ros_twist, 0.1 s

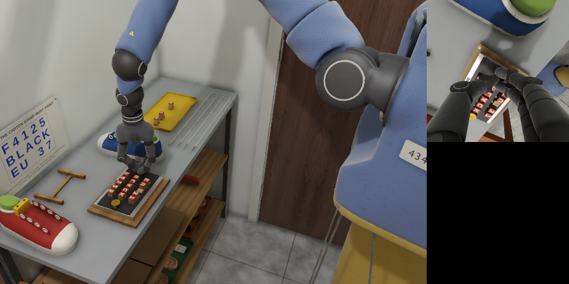R 271 -759 886, 0 0 -100, -71 71 0, 0, tips 0 -9 176, 15 4 177, -15 4 177. Base. Camera 856 -39 1670, -64 -47 -60, -61 80 2

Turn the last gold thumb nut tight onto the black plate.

twist: {linear: {x: -0.010, y: 0.002, z: 0.001}, angular: {x: 0.04, y: 0.01, z: -1.77}}
gripper: {position: 0.000}
thumb: {thumb_x: 0.000, thumb_y: 0.000, thumb_z: 0.000}
index: {index_x: 0.000, index_y: 0.000, index_z: 0.000}
middle: {middle_x: 0.000, middle_y: 0.000, middle_z: 0.000}
cmd_vel: {linear: {x: 0.000, y: 0.000}, angular: {z: 0.00}}
